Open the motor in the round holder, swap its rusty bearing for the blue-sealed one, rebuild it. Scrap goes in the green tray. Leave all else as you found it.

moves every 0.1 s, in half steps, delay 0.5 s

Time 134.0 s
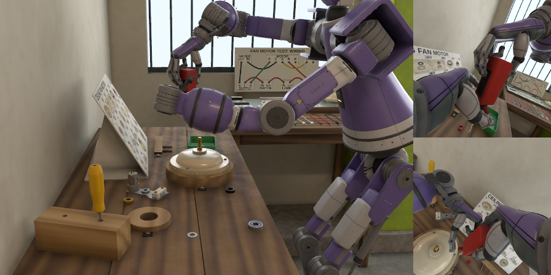C516 R483552583501600498405501467039t513512624i522564626m506570626r490543555e527511665 L484569583553548570567526431043t515493624i515415625m506457574r490460566e546566527

Lt500496500i500505500
Lt499500500i500501500
L499500502t500493500i501508500m500500499r500500499
L498500503t501485499i502515498m500500497r500500497
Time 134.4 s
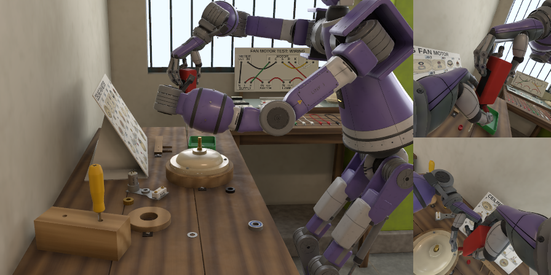C516 R483552583501600498405501467039t513512624i522564626m506570626r490543555e527511665 L485569582553548570567526431035t515489624i515420625m506457574r490460566e546566526

Ri499477491m499478491 L498500503t501479497i502520496
L498500503t501481497m500500497r500500497
L498500503t501481496i502520495m500500497r500500497
Ri495481493 Lm500500497
Lm500500497r500500497
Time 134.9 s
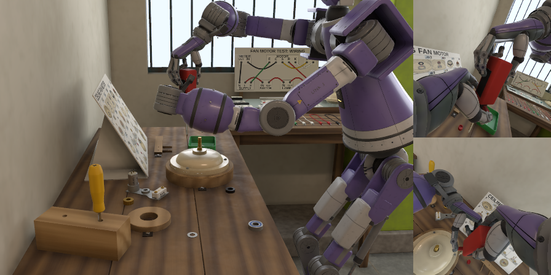C516 R483552583501600498405501467039t513512624i522564626m506570626r490543555e527511665 L484569583553548570567526431026t516482624i516427625m506457572r490460564e546566527

Lm500500497r500499497
Rt504544487i496479492m501479491
Lm500500497r500499498
hold
